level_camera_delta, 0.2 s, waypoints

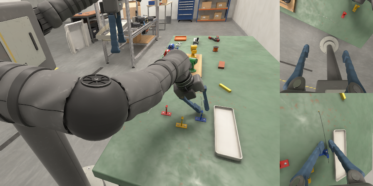R 230 414 487, 53 84 10, 84 -50 -22, 16. L -96 169 615, 0 100 0, -7 0 -100, 124. Camera 449, -4 55 83, 100 7 0

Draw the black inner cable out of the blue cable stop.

R500500498500500500500 L500500500500500500500
